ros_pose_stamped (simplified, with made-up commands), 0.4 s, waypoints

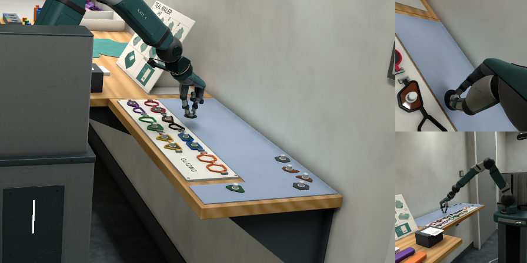R 268 -527 52, 1 -4 -100, 35 -93 4, 2, tips 15 34 124, 16 57 126, 7 45 64. Base. Camera -1499 206 653, 87 -37 -33, -36 -93 11
pose: {position: {x: 0.2684, y: -0.5274, z: 0.0519}, orientation: {x: 0.983, y: 0.180, z: -0.001, w: 0.022}}
gripper: {position: 0.0021}
thumb: {thumb_x: 0.0153, thumb_y: 0.0337, thumb_z: 0.1245}
index: {index_x: 0.0159, index_y: 0.0570, index_z: 0.1259}
middle: {middle_x: 0.0067, middle_y: 0.0446, middle_z: 0.0638}
base: {forward: 0.0000, left: 0.0000, turn_left: 0.000}

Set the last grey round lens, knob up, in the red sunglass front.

pose: {position: {x: 0.4302, y: -0.4818, z: 0.0524}, orientation: {x: 0.949, y: 0.314, z: 0.003, w: 0.021}}
gripper: {position: 0.0000}
thumb: {thumb_x: 0.0163, thumb_y: 0.0433, thumb_z: 0.1219}
index: {index_x: 0.0174, index_y: 0.0474, index_z: 0.1229}
middle: {middle_x: 0.0067, middle_y: 0.0447, middle_z: 0.0638}
base: {forward: -0.0002, left: 0.0000, turn_left: 0.000}
